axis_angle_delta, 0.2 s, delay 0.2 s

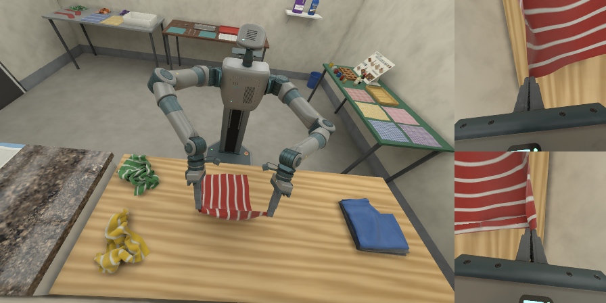R 872 -168 1036, 61 14 -78, 79 -9 61, 3. L 872 146 1031, 60 -14 -78, -79 0 -61, 2. Base. Camera 1142 -104 1752, -63 4 -77, -6 99 11

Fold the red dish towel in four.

right position: -3.0 0.8 -0.1; rotation: -0.01 0.99 0.15 0.1; gripper: 0.6
left position: -3.0 0.8 -0.1; rotation: 0.18 0.86 -0.48 0.1; gripper: 0.0
base: 2.4 -0.6 0.0
